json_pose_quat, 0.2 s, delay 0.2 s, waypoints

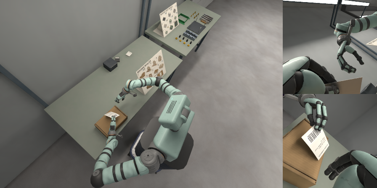R 489 -79 961, 4 -1 -100, 46 89 1, 28, tips 12 19 104, 17 59 105, 4 60 105. L 451 75 944, 51 -72 -47, -27 38 -88, 0, tips 13 -35 104, 17 -45 104, 4 -46 105. Base. Camera 174 343 2045, 16 -47 -87, -86 -50 11
{"right": {"position": [0.489, -0.079, 0.961], "rotation": [0.018, 0.234, 0.972, 0.002], "gripper": 0.028, "thumb": [0.012, 0.019, 0.104], "index": [0.017, 0.059, 0.105], "middle": [0.004, 0.060, 0.105]}, "left": {"position": [0.451, 0.075, 0.944], "rotation": [0.157, -0.258, 0.817, -0.491], "gripper": 0.000, "thumb": [0.013, -0.035, 0.104], "index": [0.017, -0.045, 0.104], "middle": [0.004, -0.046, 0.105]}, "base": [0.000, 0.000, 0.000]}

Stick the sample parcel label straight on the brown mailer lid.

{"right": {"position": [0.493, -0.065, 0.931], "rotation": [0.017, 0.252, 0.968, 0.000], "thumb": [0.013, 0.019, 0.104], "index": [0.017, 0.060, 0.105], "middle": [0.004, 0.060, 0.106]}, "left": {"position": [0.439, 0.085, 0.914], "rotation": [0.154, -0.255, 0.818, -0.492], "thumb": [0.013, -0.040, 0.102], "index": [0.017, -0.042, 0.103], "middle": [0.004, -0.044, 0.105]}}
